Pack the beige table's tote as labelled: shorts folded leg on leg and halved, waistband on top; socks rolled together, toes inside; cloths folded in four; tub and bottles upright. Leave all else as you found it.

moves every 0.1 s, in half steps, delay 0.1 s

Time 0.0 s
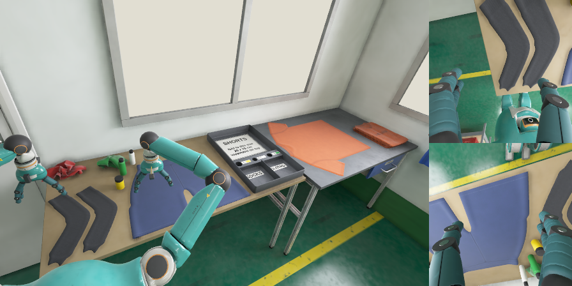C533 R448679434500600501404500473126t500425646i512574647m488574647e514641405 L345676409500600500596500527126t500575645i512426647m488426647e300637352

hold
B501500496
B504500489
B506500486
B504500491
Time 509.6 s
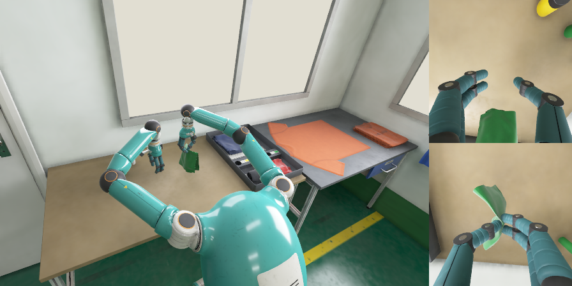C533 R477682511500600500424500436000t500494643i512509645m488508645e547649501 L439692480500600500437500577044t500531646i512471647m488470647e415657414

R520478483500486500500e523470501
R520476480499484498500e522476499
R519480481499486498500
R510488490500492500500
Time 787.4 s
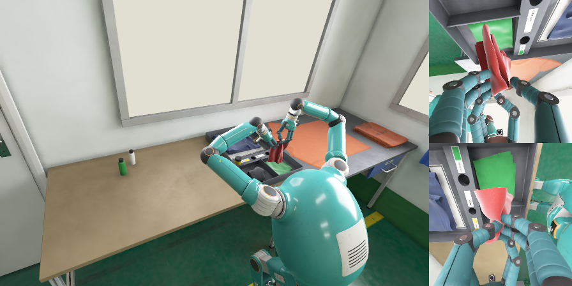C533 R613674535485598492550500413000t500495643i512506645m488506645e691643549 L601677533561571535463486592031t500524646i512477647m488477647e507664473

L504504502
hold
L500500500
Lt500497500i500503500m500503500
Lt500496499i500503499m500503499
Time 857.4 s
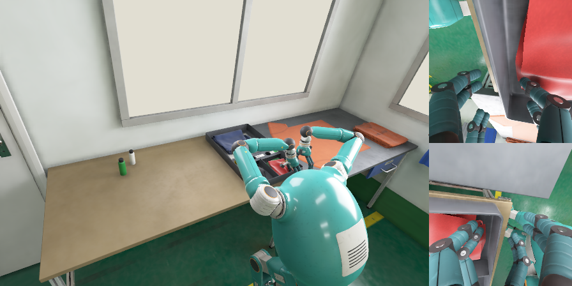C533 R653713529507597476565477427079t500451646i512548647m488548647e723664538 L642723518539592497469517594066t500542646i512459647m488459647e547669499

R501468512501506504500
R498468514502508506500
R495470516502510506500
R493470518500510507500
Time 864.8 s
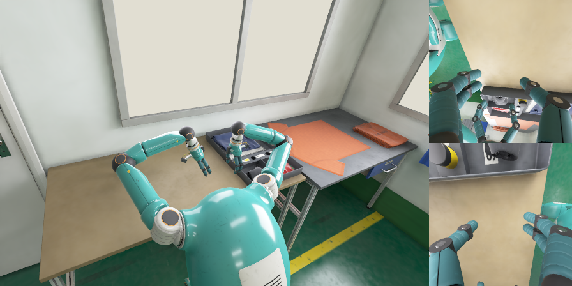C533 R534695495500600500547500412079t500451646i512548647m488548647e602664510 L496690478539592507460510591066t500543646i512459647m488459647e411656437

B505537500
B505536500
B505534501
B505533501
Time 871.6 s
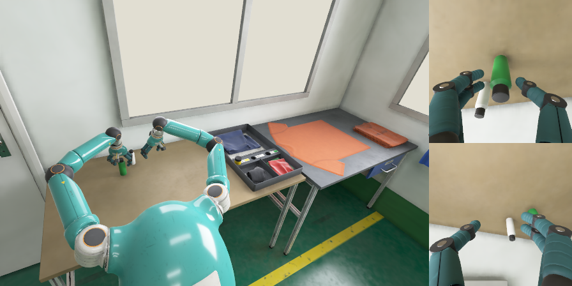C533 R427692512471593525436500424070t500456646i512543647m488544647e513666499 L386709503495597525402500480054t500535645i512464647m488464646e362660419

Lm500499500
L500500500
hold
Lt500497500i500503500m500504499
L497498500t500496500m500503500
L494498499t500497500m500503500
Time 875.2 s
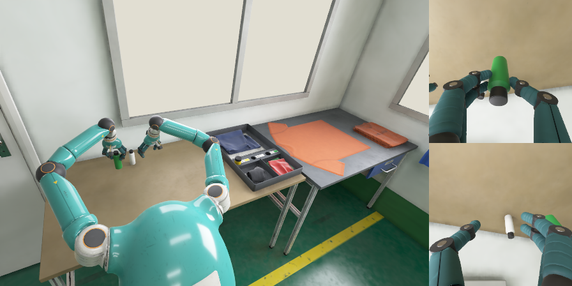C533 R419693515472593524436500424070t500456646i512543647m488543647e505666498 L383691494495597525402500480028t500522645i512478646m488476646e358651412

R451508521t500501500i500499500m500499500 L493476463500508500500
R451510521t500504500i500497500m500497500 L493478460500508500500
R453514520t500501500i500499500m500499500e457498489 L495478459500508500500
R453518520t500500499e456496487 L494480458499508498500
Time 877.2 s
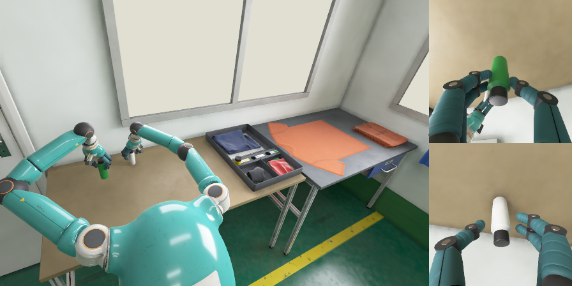C533 R392713530471593524436500423049t500466645i512533646m488533646e477673490 L379681463499597526400500497028t500522645i512478646m488476646e344648386

R506498498t500505500i500496500m500496500
Ri500496500m500496500
Ri500498500m500498500
Rt500508498i500494499m500493499
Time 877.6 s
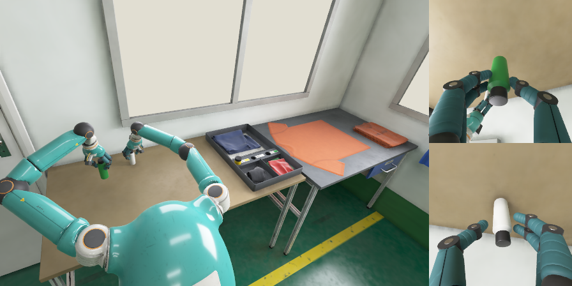C533 R393712530471593524436499424041t500471645i512529646m488529646e478673491 L379681463499597526400500497028t500522645i512478646m488476646e344648386

Rt500502500i500499500m500499500
Rt500506499i500495500m500496500
Rt500499501i500501501m500501501
Rt500505500i500496500m500496500
Rt500499501i500499500m500498500
Rt500503499i500497499m500497499
Rt500502500i500498500m500497500
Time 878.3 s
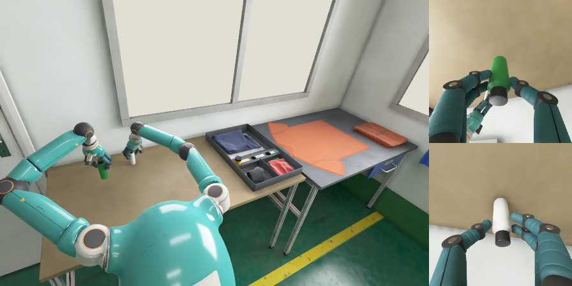C533 R393712530471593524436499423029t500478645i512524646m488524646e478673491 L379681463499597526400500497028t500522645i512478646m488476646e344648386

Rm500498500
Rt500507498i500495499m500495499
Rt500511496i500492498m500491497
Rt500506498i500496499m500495498
Rt500507498i500495499m500493498
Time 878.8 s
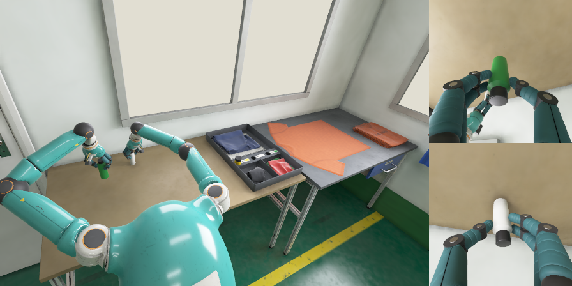C533 R393712530471593524436500423025t500480644i512521646m488523646e478673491 L379681463499597526400500497028t500522645i512478646m488476646e344648386

Rt500508498i500495499m500492498
hold
hold
Rm500491498
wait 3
R500486500
R502470499
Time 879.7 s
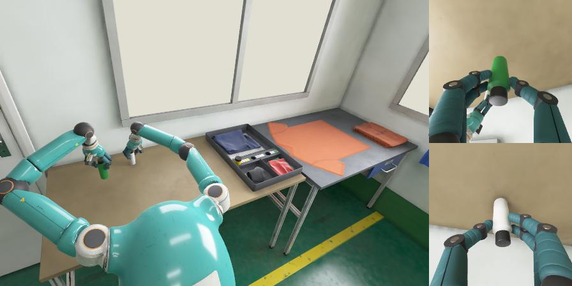C533 R393712530471593524436500423025t500480645i512521646m488522646e478673490 L379681463499597526400500497028t500522645i512478646m488476646e344648386

R504452492
R511442487t500510497i500494499
R521442477t500511496i500493498m500490497
R528450470t500513496i500492498m500489497
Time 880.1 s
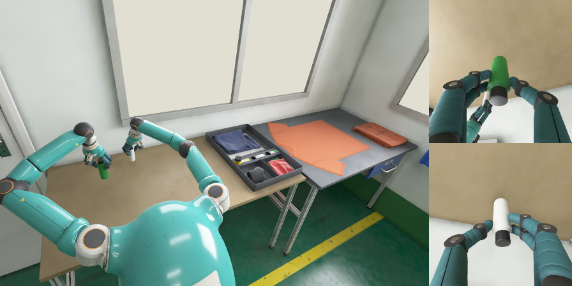C533 R395700527471593524436500424024t500480645i512521646m488522646e480667491 L379681463499597526400500497028t500522645i512478646m488476646e344648386

R532458462t500513495i500491497m500488496
R537464458i500490497m500487496
R540472456t500513495e542482514
R541476455e539486513
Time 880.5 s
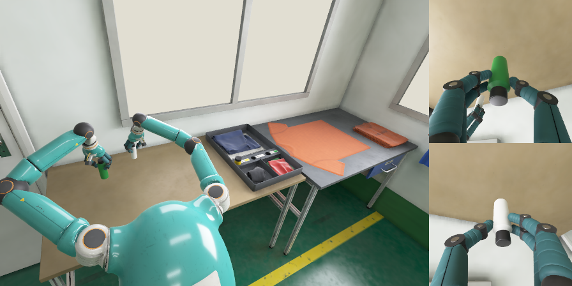C533 R403692517471593524436500424024t500481645i512520646m488522646e489664494 L379681463499597526400500497028t500522645i512478646m488476646e344648386

R542478452e535492511
R542482452e534492510
R543486454499500498500 L500500500
R543486454
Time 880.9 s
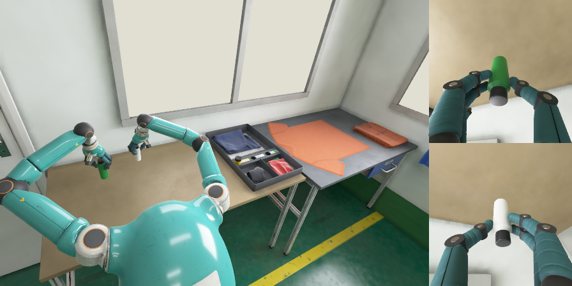C533 R411688508471593524435500424024t500481645i512520646m488522646e498662496 L379681463499597526400500497028t500522645i512478646m488476646e344648386

R543490451
R543492451
R543494451
R541494455
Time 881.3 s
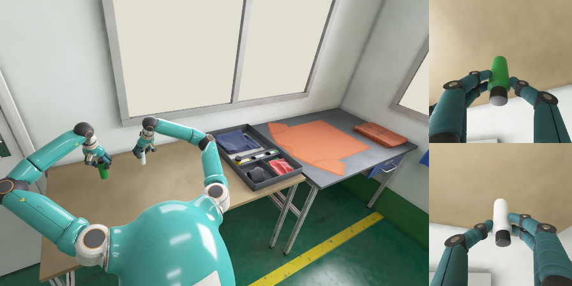C533 R422686496471593524435500424024t500481645i512520646m488522646e505662498 L379681463499597526400500497028t500522645i512478646m488476646e344648386

R531498465
R519498479
R509500489
hold
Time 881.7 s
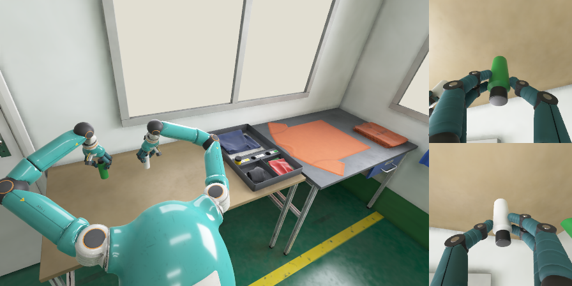C533 R426685490471593524436499424024t500481645i512520646m488522646e508662498 L379681463499597526400500497028t500522645i512478646m488476646e344648386

hold
hold
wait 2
R498498501
hold
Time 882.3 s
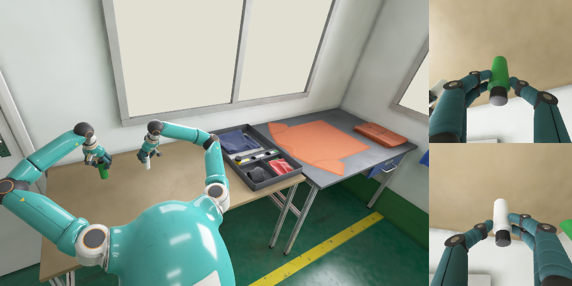C533 R426685490471593524436499424024t500481645i512520646m488522646e508662498 L379681463499597526400500497028t500522645i512478646m488476646e344648386

hold
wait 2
B500498500
B499496500
B499494500
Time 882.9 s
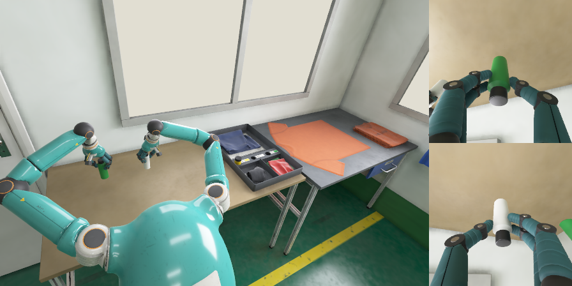C533 R427685491471593524436499424024t500481645i512520646m488522646e508662498 L380681464499597526400500497028t500522645i512478646m488476646e345648386

B499492500
B499489500
B498487500
B498486500
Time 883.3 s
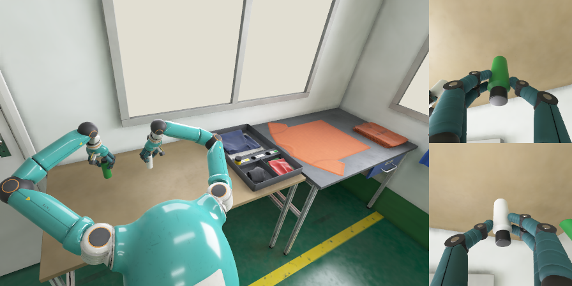C533 R431685492471593524436499424024t500481645i512520646m488522646e513662500 L384681465499597526400500497028t500522645i512478646m488476646e349648388

B498484500
B497482500
B497480500
B497478500
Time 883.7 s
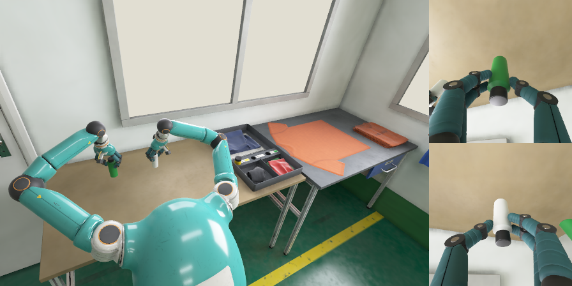C533 R440685496471593524436499424024t500481645i512520646m488522646e520662503 L392681469499597526400500497028t500522645i512478646m488476646e357648391

B497476500
R500500500 B497474500
B496473499
B496472499
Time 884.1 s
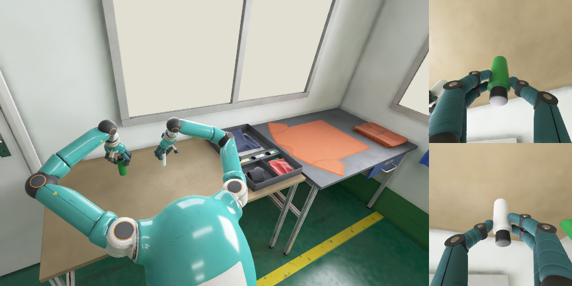C533 R449685500471593524435499424024t500481645i512520646m488522646e531662507 L402681473499597526400500497028t500522645i512478646m488476646e367648395

B496470500
B496469500
B495468500
B495466500
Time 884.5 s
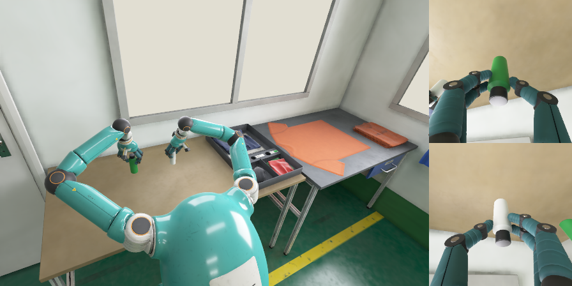C533 R462685505471593524435499424024t500481645i512520646m488522646e544662512 L415681478499597526400500497028t500522645i512478646m488476646e380648401

B495465500
B495464500
B495463500
B495463500
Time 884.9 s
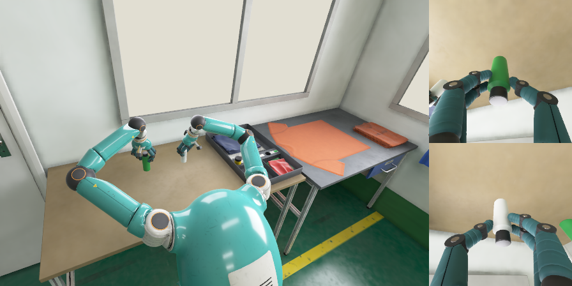C533 R477685511471593524435499424024t500481645i512520646m488522646e559662518 L430681484499597526400500497028t500522645i512478646m488476646e395648407

B495462500
B495461500
B494461499
B494461499
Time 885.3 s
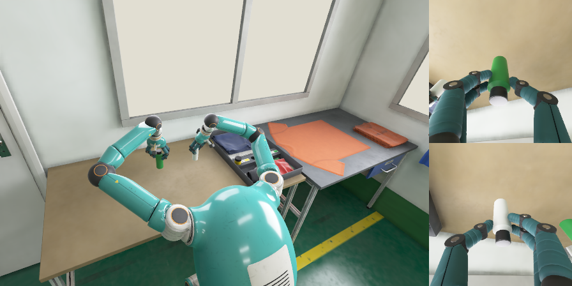C533 R493685518471593524435499424024t500481645i512520646m488522646e575662525 L446681491499597526400500498028t500522645i512478646m488476646e411648413

B495460500
B495460500
B494461500
B494461500
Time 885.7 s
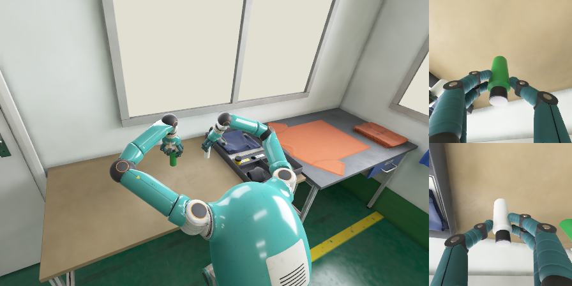C533 R512685525471593524435499424024t500481645i512520646m488522646e592662531 L464681498499597526400500498028t500522645i512478646m488476646e428648420

B495460500
B495461500
B495462500
B494462499
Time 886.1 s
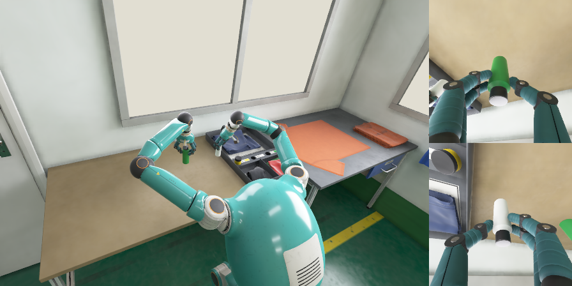C533 R526685531471593524435499424024t500481645i512520646m488522646e608662538 L479681504499597526400500498028t500522645i512478646m488476646e444648427

B494463499
B495463500
B496464500
B495465500
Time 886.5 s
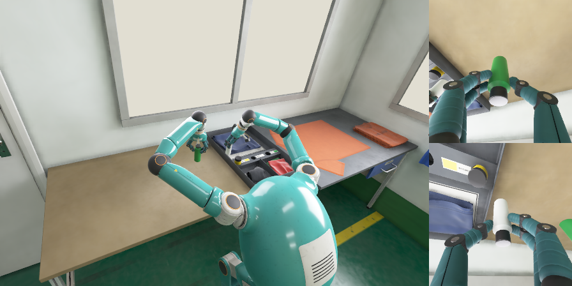C533 R542685537471593524435499424024t500481645i512520646m488522646e623662544 L494681510499597526400500498028t500522645i512478646m488476646e460648433

B495467500
B496468500
B496469500
B496471500
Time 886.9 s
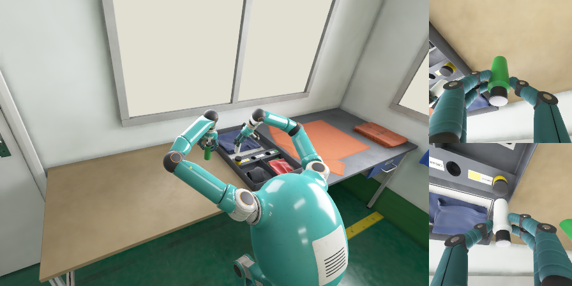C533 R555685543471593524435499424024t500481645i512520646m488522646e637662550 L508681516499597526400500498028t500522645i512478646m488476646e473648438

B496472500
B496473500
B496475500
B497477500
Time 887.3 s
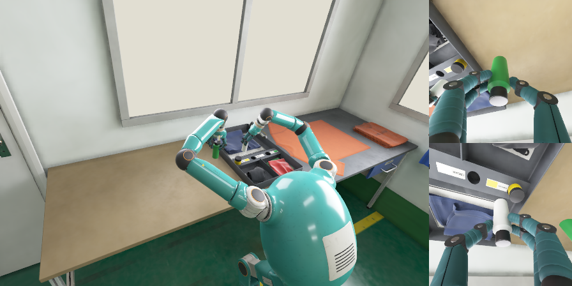C533 R568685547471593524435499424024t500481645i512520646m488522646e648662554 L520681521499597526400500498028t500522645i512478646m488476646e484648443

B497478499
B497480499
B498482500
B498485500
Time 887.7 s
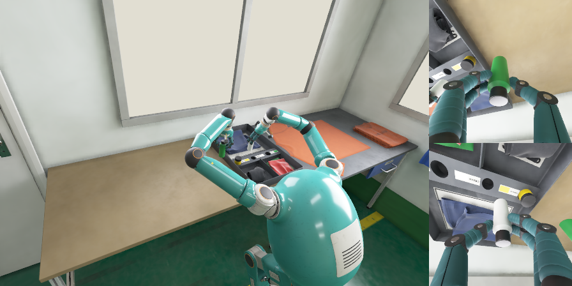C533 R576685551471593524435499424024t500481645i512520646m488522646e657662558 L529681524499597526400500498028t500522645i512478646m488476646e493648447

B498487500
B498488500
B499490500
B499492500
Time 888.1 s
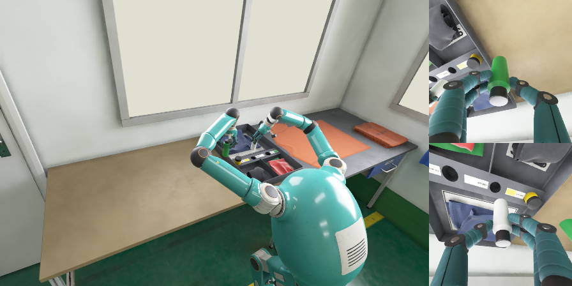C533 R580685552471593524435499424024t500481645i512520646m488522646e662662559 L533681526499597526400500498028t500522645i512478646m488476646e498648449

B499494500
B499496500
hold
hold
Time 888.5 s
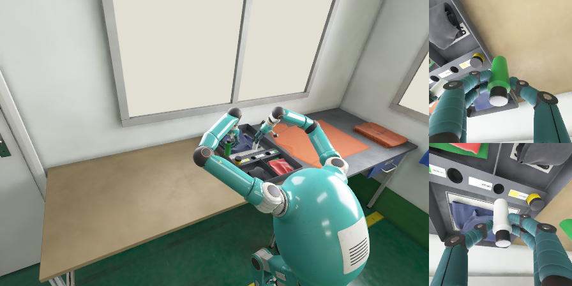C533 R582685553471593524435499424024t500481645i512520646m488522646e664662560 L535681526499597526400500498028t500522645i512478646m488476646e500648449

hold
R500508500
R503518500
R503528500499500498500
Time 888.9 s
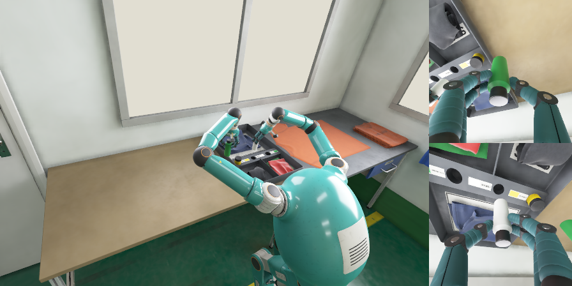C533 R582687553471593524435499424024t500481645i512520646m488522646e664663560 L534681526499597526400500498028t500522645i512478646m488476646e500648449

R501534502
R500536500499500498500
R503536500499500498500
R503536500499500498500
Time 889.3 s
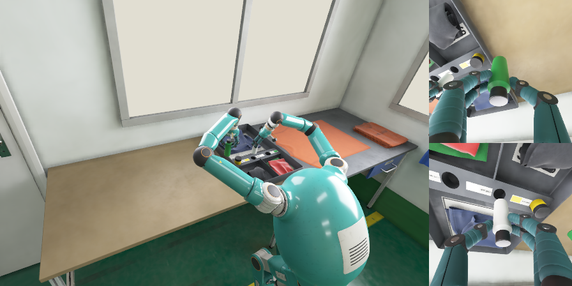C533 R582695553473593523435500424024t500481645i512520646m488522646e665667561 L534681526499597526400500498028t500522645i512478646m488476646e500648449

R503536500499500498500
R503526500499500498500
R500516500
R500508500
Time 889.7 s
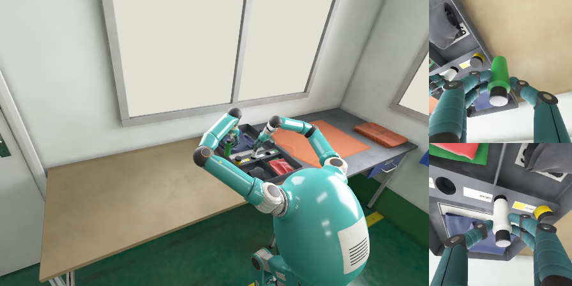C533 R583702553474594522435500424024t500481645i512520646m488522646e666670562 L534681526499597526400500498028t500522645i512478646m488476646e500648449

hold
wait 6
R502500499
R502504499
R502506499
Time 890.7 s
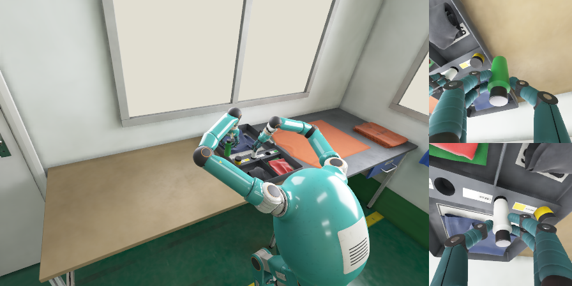C533 R583702553474594522435500424024t500481645i512520646m488522646e666670562 L534681526499597526400500498028t500522645i512478646m488476646e500648449

R502508499
R500508500
R500508500
R500508500
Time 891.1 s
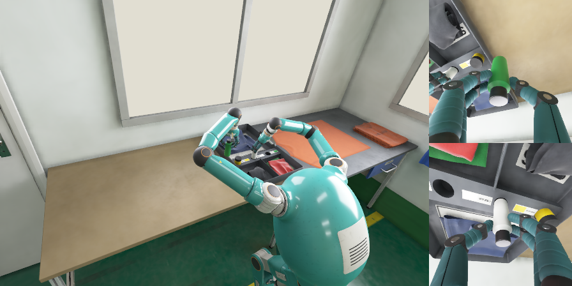C533 R583704553474594522435500424024t500481645i512520646m488522646e666671562 L534681526499597526400500498028t500522645i512478646m488476646e500648449

R500508500
R500508500
R500508500
R500508500
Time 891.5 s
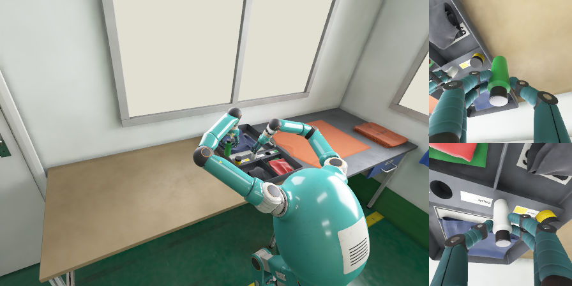C533 R583706553474594522435500424024t500481645i512520646m488522646e667673562 L534681526499597526400500498028t500522645i512478646m488476646e500648449

R500508500
R500508500
R500508497
R500508497
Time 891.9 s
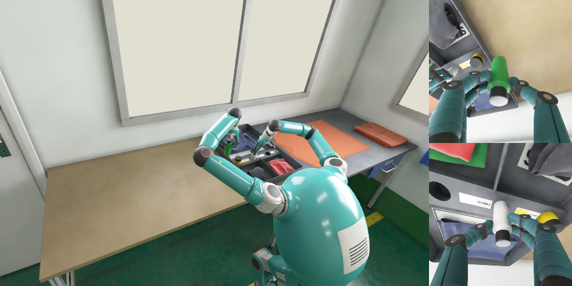C533 R583708553474594522435500424024t500481645i512520646m488522646e667674562 L534681526499597526400500498028t500522645i512478646m488476646e500648449

R500508500
R500508500
R500508500
R500508500
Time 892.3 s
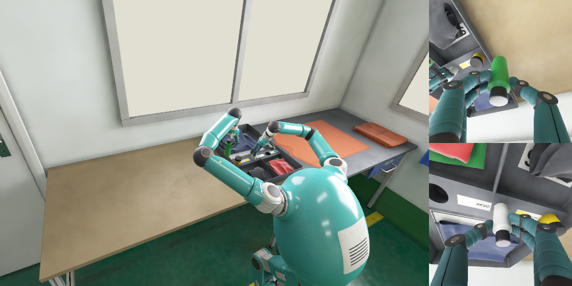C533 R583709553474594522435500424024t500481645i512520646m488522646e667675562 L534681526499597526400500498028t500522645i512478646m488476646e500648449

R500508500
R500508500
R500508500
R500506500
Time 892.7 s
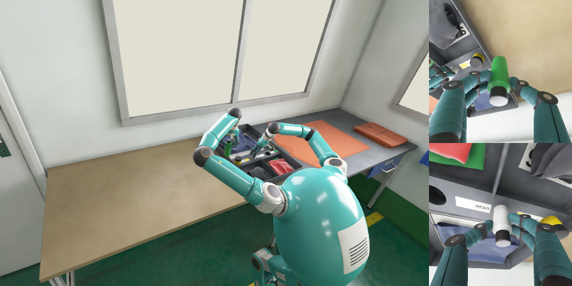C533 R583711553474594522435500424024t500481645i512520646m488522646e667676562 L534681526499597526400500498028t500522645i512478646m488476646e500648449

hold
R500500500
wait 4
Ri500491497m500489497
Rt500506498i500496499m500495499
Rt500499500i500501500m500500501
Rt500498500i500502500m500502500
Rt500497500i500503500m500503500
Rt500497500i500503500m500503499
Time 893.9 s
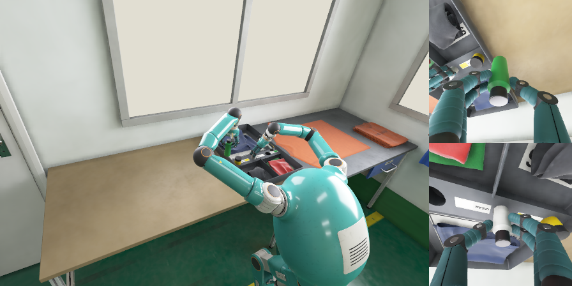C533 R583711553474594522435500424029t500478645i512523646m488525647e667676562 L534681526499597526400500498028t500522645i512478646m488476646e500648449

Lt500485494m500512497
Rt500497500i500502500m500501500
hold
Rt500492500i500507500m500506500
Rm500506500
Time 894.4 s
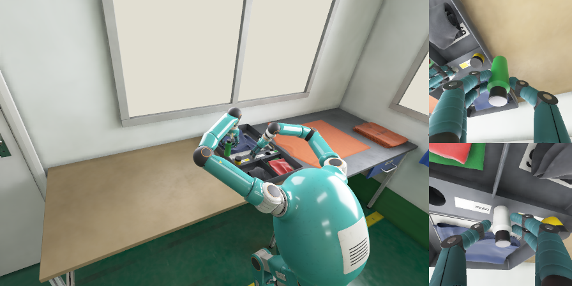C533 R583711553474594522435500424036t500473645i512526646m488527646e667676562 L534681526499597526400500498028t500522645i512478646m488475647e500648449

Rt500494500i500506500
hold
hold
Rt500498500i500502500m500501500
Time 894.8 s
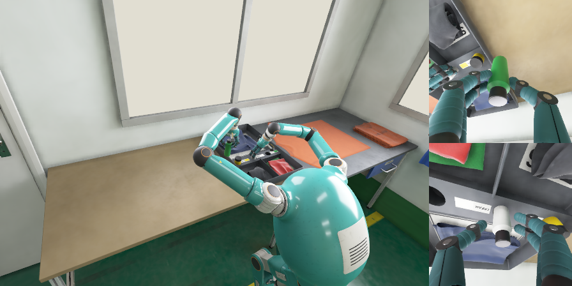C533 R583711553474594522435500424047t500467645i512532646m488532646e667676562 L534681526499597526400500498028t500522645i512478646m488475647e500648449

Rt500494500i500506500m500505500
R500496500t500498500i500502500m500501500
R500488500t500495500i500505500m500505500
R502476499t500499500i500501500m500502500
R505458496t500495500i500505500m500505500
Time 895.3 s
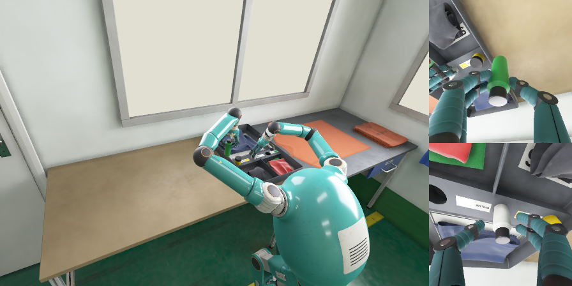C533 R583709553474594522435500424056t500463645i512536646m488536646e667674562 L534681526499597526400500498028t500522645i512478646m488475647e500648449

R511440495t500499500i500501500m500501500
R525436494t500496500i500504500m500504500
R539440496t500499500i500501500m500501500
R553452501500498500500t500497500i500504500m500504500
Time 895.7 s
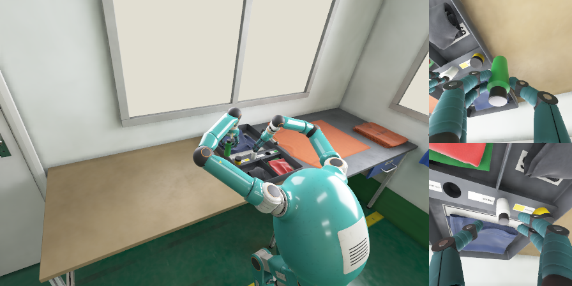C533 R590694552473594522435500424062t500460645i512539646m488539646e670668562 L534681526499597526400500498028t500522645i512478646m488475647e500648449

R562464504500494500500
R548480505500492500500
R521492502
hold
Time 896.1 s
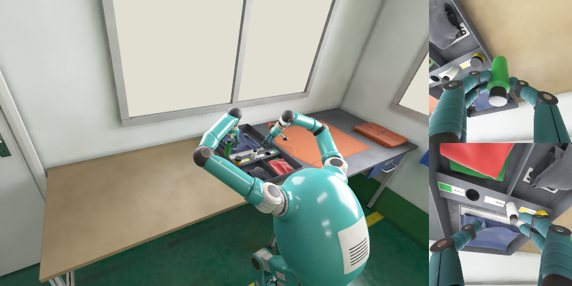C533 R598690552472594521438499421066t500458645i512541646m488541646e679666561 L534681526499597526400500498028t500522645i512478646m488475647e500648449

hold
R503498500 L503498500
R530490503499494498500 L517496503
R558484507499486498500t500499500 L532494506500502500500
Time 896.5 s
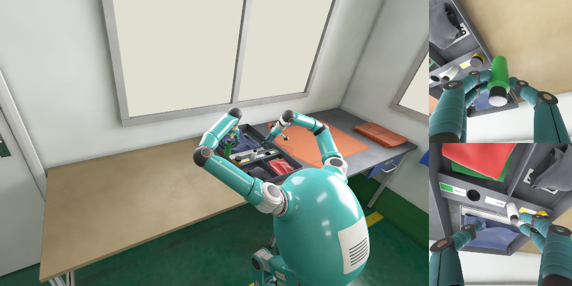C533 R600689552472594520440500420066t500458645i512541646m488541646e682665561 L536681526499597526400500498028t500522645i512478646m488475647e500647450

R571484512500484500500e577492483 L553490511500504500500
R571486512500484500500e583492479 L569488516500506500500t500487495m500513496
R571488512499484498500e583494474 L573490518500506500500
R572488514499484498500t500499500m500501500 L573492521500506500500
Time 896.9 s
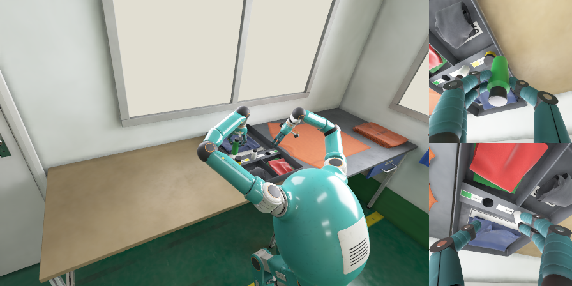C533 R616686555470594517450500413067t500458645i512541646m488541646e700664556 L549679529500597526400500502028t500522645i512478646m488475647e505644458

R573490516500486500500 L572494524500506500500
R572492517500486500500 L571492525502506499500
R570494518500486500500 L569494526502506499500
R570494518500488500500i500501500 L568498529500506500500
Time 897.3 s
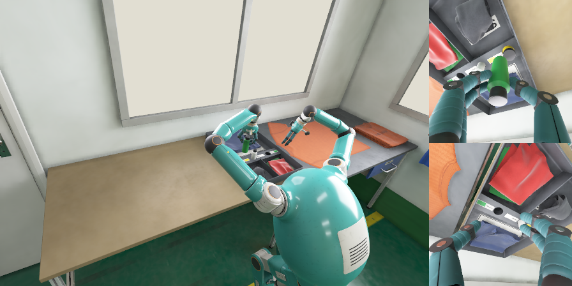C533 R632684558469594513460500408068t500457645i512541646m488542646e718662545 L565678535502597526400500506028t500522645i512478646m488475646e513642469

R571496520500488500500 L568498532500506500500
R571496520500488500500 L568498532500506500500
R571496520500488500500 L566498533502506499500
R567498520500488500500 L564500537502506499500e554490540
